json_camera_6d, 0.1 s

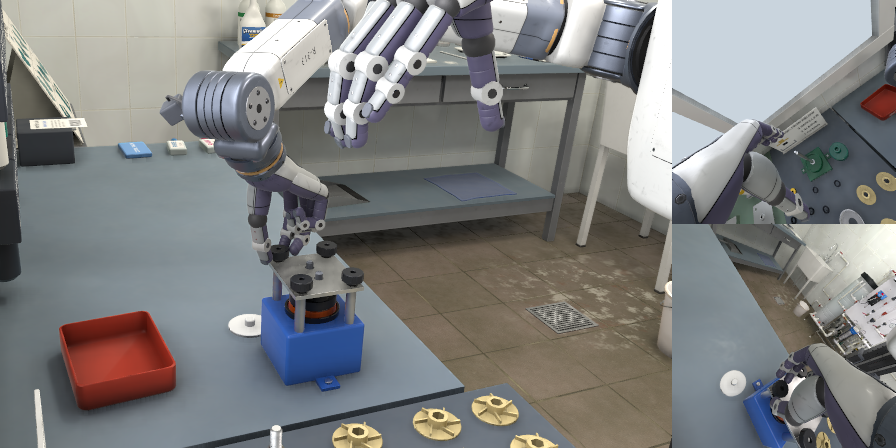R -71 29 876, -7 92 38, 59 -27 76, 28, tips 15 25 124, 24 69 126, 6 68 125, -10 40 66, -21 39 59. L 57 -72 485, -6 92 38, 92 -10 39, 96, tips 15 12 123, 21 -106 124, 4 -106 125, -13 -107 122, -28 -104 102. Base. Camera 505, 6 -92 -38
{"right": {"position": [-0.071, 0.029, 0.876], "rotation": [-0.804, -0.279, 0.525, 0.591, -0.272, 0.760], "gripper": 0.028, "thumb": [0.015, 0.025, 0.124], "index": [0.024, 0.069, 0.126], "middle": [0.006, 0.068, 0.125], "ring": [-0.010, 0.040, 0.066], "little": [-0.021, 0.039, 0.059]}, "left": {"position": [0.057, -0.072, 0.485], "rotation": [-0.394, -0.374, 0.839, 0.917, -0.097, 0.387], "gripper": 0.096, "thumb": [0.015, 0.012, 0.123], "index": [0.021, -0.106, 0.124], "middle": [0.004, -0.106, 0.125], "ring": [-0.013, -0.107, 0.122], "little": [-0.028, -0.104, 0.102]}, "base": [0.000, 0.000, 0.000]}

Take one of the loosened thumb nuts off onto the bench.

{"right": {"position": [-0.071, 0.029, 0.877], "rotation": [-0.408, -0.379, 0.831, 0.911, -0.102, 0.400], "gripper": 0.028, "thumb": [0.015, 0.026, 0.124], "index": [0.024, 0.068, 0.126], "middle": [0.006, 0.068, 0.125], "ring": [-0.010, 0.040, 0.066], "little": [-0.021, 0.039, 0.059]}, "left": {"position": [0.057, -0.072, 0.485], "rotation": [-0.394, -0.374, 0.839, 0.917, -0.097, 0.387], "gripper": 0.096, "thumb": [0.015, 0.012, 0.123], "index": [0.021, -0.106, 0.124], "middle": [0.004, -0.106, 0.125], "ring": [-0.013, -0.107, 0.122], "little": [-0.028, -0.104, 0.102]}, "base": [0.000, 0.000, 0.000]}
